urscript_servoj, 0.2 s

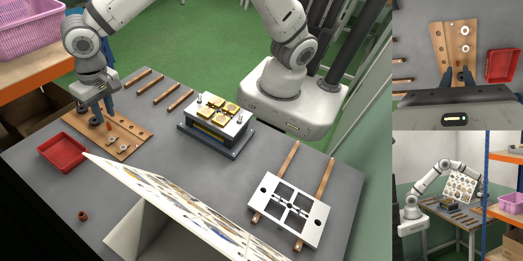R joints 30 39 83 0 59 60, 591 -310 69, 0 0 -100, 100 0 0, 26. Torso joints 393. Camera 850 153 545, -57 -36 -74, -58 81 6
servoj([0.5282, 0.6734, 1.4430, -0.0016, 1.0276, 1.0418])
rq_move(196)
set_torso([0.393])

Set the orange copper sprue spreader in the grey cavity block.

servoj([0.5281, 0.6877, 1.4532, -0.0016, 1.0032, 1.0415])
